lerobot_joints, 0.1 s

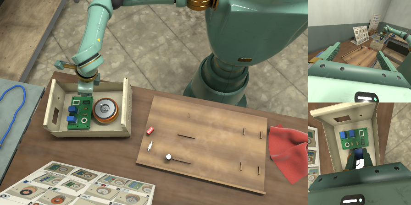R joints 100 88 -86 91 -148 113 45, 414 -641 155, 6 -35 -93, -99 -17 0, 20. L joints 45 40 23 129 -107 101 -38, 403 242 404, 49 -86 -13, -87 -48 -6, 110. Torso joints 302. Camera 755 -316 892, -39 -8 -92, -9 99 -4
{"right_j1.pos": 100.0, "right_j2.pos": 88.3, "right_j3.pos": -86.1, "right_j4.pos": 91.3, "right_j5.pos": -147.8, "right_j6.pos": 112.8, "right_j7.pos": 45.1, "right_grip.pos": 18, "left_j1.pos": 45.2, "left_j2.pos": 40.4, "left_j3.pos": 23.3, "left_j4.pos": 129.1, "left_j5.pos": -106.8, "left_j6.pos": 101.1, "left_j7.pos": -38.3, "left_grip.pos": 100, "t1.pos": 301.8}

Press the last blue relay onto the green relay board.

{"right_j1.pos": 95.9, "right_j2.pos": 86.6, "right_j3.pos": -87.0, "right_j4.pos": 78.6, "right_j5.pos": -143.2, "right_j6.pos": 101.7, "right_j7.pos": 44.9, "right_grip.pos": 0, "left_j1.pos": 45.2, "left_j2.pos": 40.4, "left_j3.pos": 23.2, "left_j4.pos": 129.1, "left_j5.pos": -106.8, "left_j6.pos": 101.0, "left_j7.pos": -38.3, "left_grip.pos": 100, "t1.pos": 301.8}
